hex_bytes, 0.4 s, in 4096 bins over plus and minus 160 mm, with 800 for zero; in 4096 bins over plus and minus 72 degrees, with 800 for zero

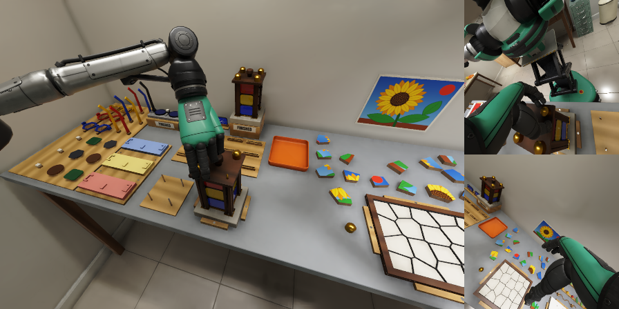R 409 43 188, 0 100 1, 16 -1 99, 96, tips 15 -12 123, 21 106 124, 4 106 125, -13 107 122, -28 104 102. L -78 282 272, 0 100 0, -28 0 96, 37, tips 15 -21 124, 23 -73 125, 6 -73 125, -10 -40 66, -22 -39 59. Base. Head 9 33. Camera 461, -2 68 73, 100 3 0

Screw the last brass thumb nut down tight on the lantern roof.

8008008008008008000008008008008008008008008008008008008008008008007F07FF7E38008008009DE800800800800800800800800800800800800800800800800800800800800
